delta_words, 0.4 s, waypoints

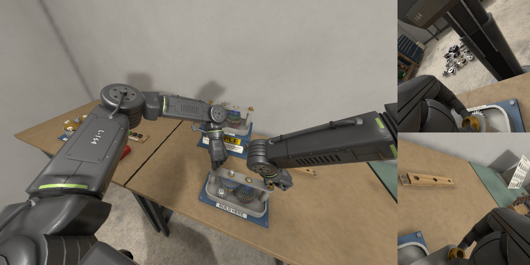R 252 430 253, 0 100 0, 99 0 14, 4, tips 14 28 104, 13 51 105, 6 38 53, -9 36 47, -18 35 43. L 58 430 331, 1 100 0, -13 0 99, 4, tips 11 -28 104, 13 -51 105, 6 -38 52, -8 -36 47, -18 -35 43. Base. Camera 577, 0 62 79, 100 0 0

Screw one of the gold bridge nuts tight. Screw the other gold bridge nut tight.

R left 2 up 1 away 1 ccw 4 close 2t500499500i500501500m500499500r501499500l501499500 L right 0 ccw 4 close 1t500501500i500499500m500500500r500501501l500500500 B500500500
